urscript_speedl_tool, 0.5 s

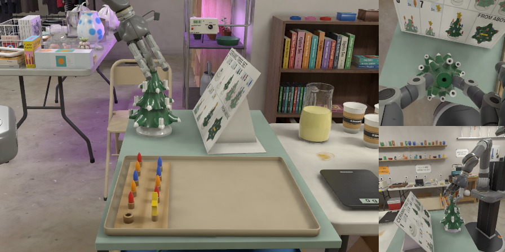R -124 315 1407, 43 90 6, 24 -4 -97, 30, tips 0 -27 175, 30 98 175, 0 26 178, -30 98 175. Base. Camera 555, 1 36 93, 100 -2 0

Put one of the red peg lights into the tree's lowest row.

speedl(in_tool([0.005, 0.092, -0.064, -0.09, -0.03, 0.17]), a=5)
rq_move(194)
set_thumb([0.000, -0.002, 0.002])
set_index([0.000, 0.033, -0.026])
set_middle([0.000, 0.000, 0.003])
set_ring([0.000, 0.032, -0.025])
set_base([0.000, 0.000, 0.000])
